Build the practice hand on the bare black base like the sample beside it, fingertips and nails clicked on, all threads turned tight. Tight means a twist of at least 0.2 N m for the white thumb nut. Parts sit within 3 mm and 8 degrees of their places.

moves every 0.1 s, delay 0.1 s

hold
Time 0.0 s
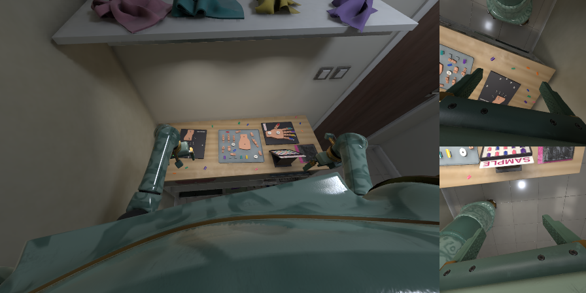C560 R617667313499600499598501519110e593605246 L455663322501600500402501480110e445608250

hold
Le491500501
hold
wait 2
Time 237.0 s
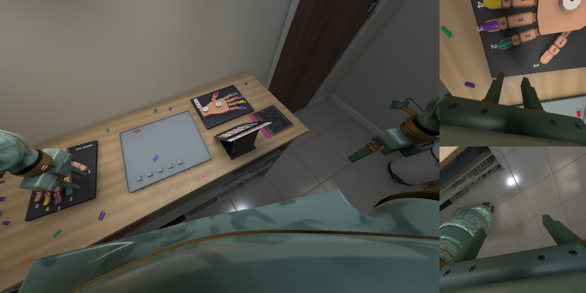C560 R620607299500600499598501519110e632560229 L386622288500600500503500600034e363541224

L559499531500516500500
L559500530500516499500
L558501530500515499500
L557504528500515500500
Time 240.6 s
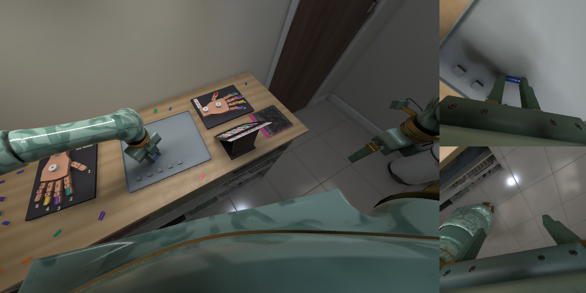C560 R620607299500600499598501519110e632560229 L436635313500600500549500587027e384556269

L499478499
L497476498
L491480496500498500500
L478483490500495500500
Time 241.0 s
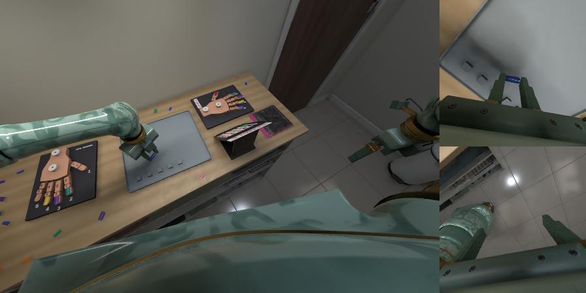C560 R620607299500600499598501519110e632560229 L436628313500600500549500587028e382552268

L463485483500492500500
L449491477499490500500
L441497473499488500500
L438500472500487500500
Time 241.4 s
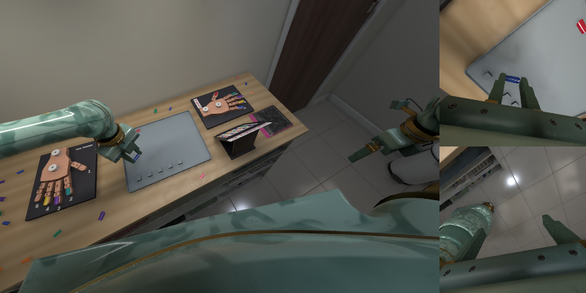C560 R620607299499600499598501519110e632560229 L421622307500600500540500592028e373547256

L437500471500487500500
L436500471499486500500
L436499471499486501500
L436500471500487501500
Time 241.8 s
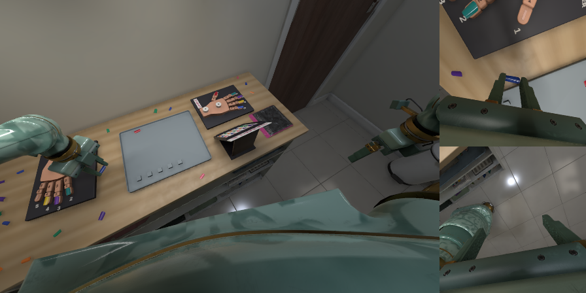C560 R620607299499600499598501519110e632560229 L391622294501600500518500598028e364542228

L436500471500487500500
L437500471500487500500
L439500473500487501500
L446505476500489501500
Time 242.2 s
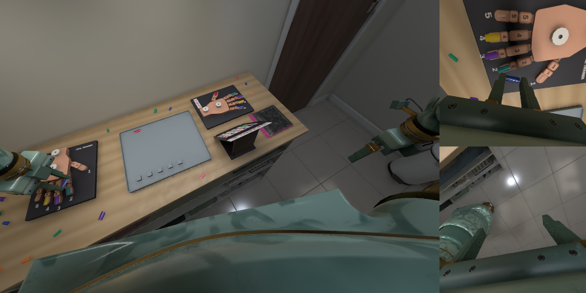C560 R620607299499600499598501519110e632560229 L364622282501600500499500600028e363538213

L456509480500491501500
L471509487500494501500
L485506493
L495503498500499500500
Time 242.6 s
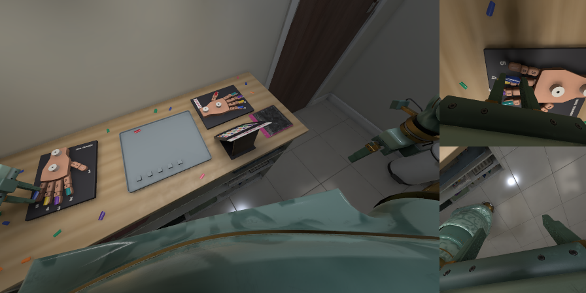C560 R620607299500600499598501519110e632560229 L348625275500600500488500599028e364538211

hold
L500501500
hold
hold
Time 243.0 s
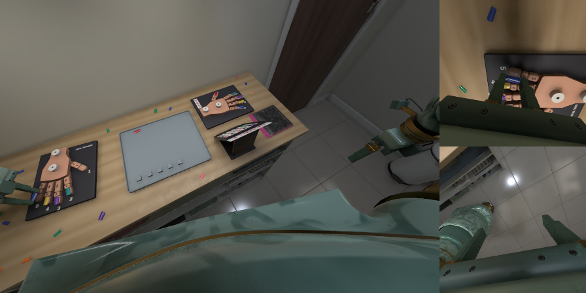C560 R620607299500600499598501519110e632560229 L347626274500600500487500599028e363538211

hold
L498501500
L495502500500501500500
L496503499
L499504500
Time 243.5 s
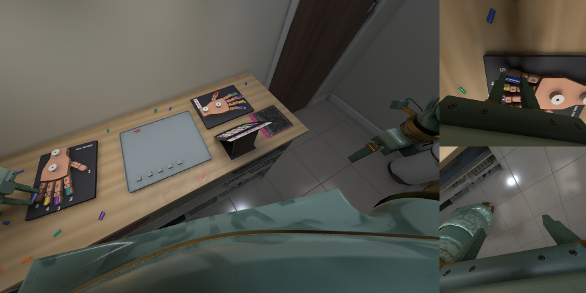C560 R620607299500600499598501519110e632560229 L345627274500600500487500599028e363538212

L500504500
L500504500
L500503500
L500502500
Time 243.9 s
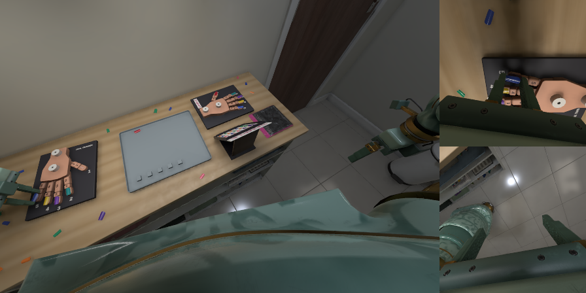C560 R620607299500600499598501519110e632560229 L345628274500600500487500599028e363539213

hold
hold
hold
L500500500500500500510
L500500500500500500503
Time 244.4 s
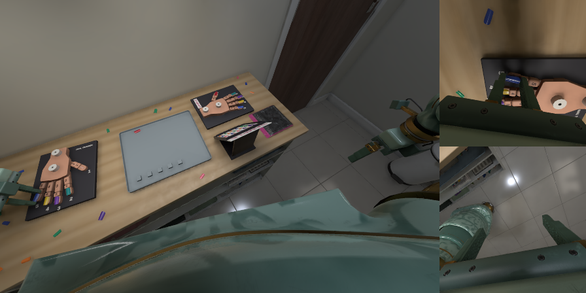C560 R620607299500600499598501519110e632560229 L345629274500600500487500599028e363539213

L500498499
L500496499
L500495500
hold
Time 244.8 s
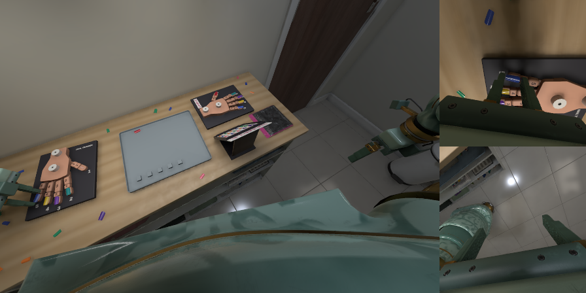C560 R620607299500600499598501519110e632560229 L345628274500600500487500599031e363539213

hold
hold
L500500500500500500469
hold
hold
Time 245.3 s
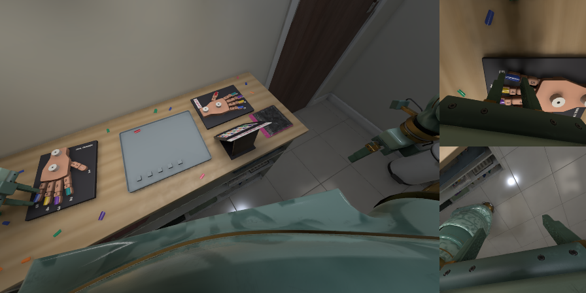C560 R620607299500600499598501519110e632560229 L345628274500600500487500599026e363539213

hold
hold
L501502500
L501503500
L500504500
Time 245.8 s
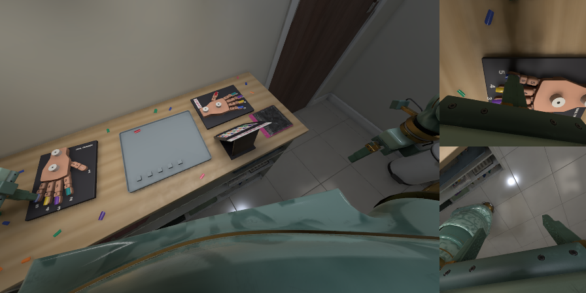C560 R620607299500600499598501519110e632560229 L345628275500600500488500599000e363539213

hold
L500501500
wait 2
L500503500
L500505500
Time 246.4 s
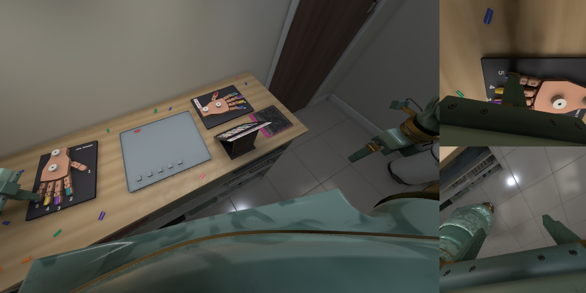C560 R620607299500600499598501519110e632560229 L345629275500600500487500599000e363539213

L500508500
L500510500
L500513500
L500514499
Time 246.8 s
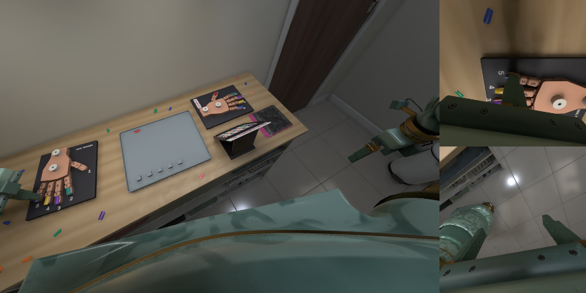C560 R620607299499600499598501519110e631561229 L345630275500600501487499599000e363539214

L500513500
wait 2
L500509500
L500505500
L500502500
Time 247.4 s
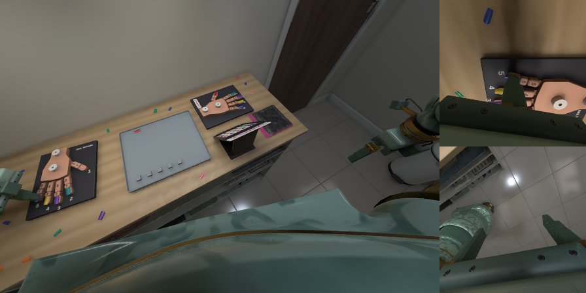C560 R620607299499600499598501519110e631561229 L345629275500600501487499599000e363539214

L500498500
L500492500
L500486501
L502486502500498500500
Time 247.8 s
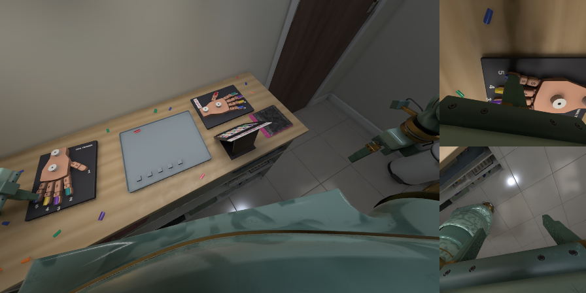C560 R620607299500600499598501519110e632560228 L345628275500600500488500599000e363539213

L506488507500494500534
L516492518500486500500
L526495530500477500500
L535497541500468500500e499507531
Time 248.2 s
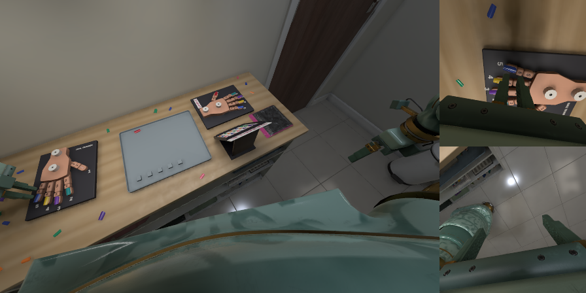C560 R620607299500600499598501519110e632560229 L348623278500600500477500597030e363538213

L541498549500462500500e501507542
L544499552500459500500e504507548
L545501552500458500500e507506551
L545501552500457500500
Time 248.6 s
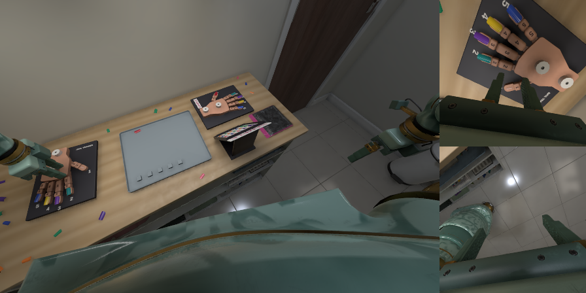C560 R620607299500600499598501519110e632561229 L365623298500600500432500573034e364542229

L545499552500457500500
L545499552501458500500
L545500552501458500500
L544500552501458500500
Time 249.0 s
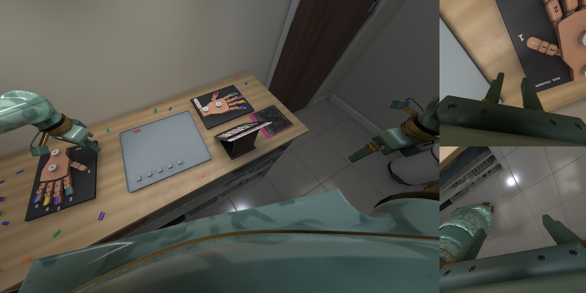C560 R620607299500600499598501519110e632560229 L387622322500600500401500512034e374544258

L543502550501459500500
L538509544500464500500
L531515535500471500500
L519514522501481500500
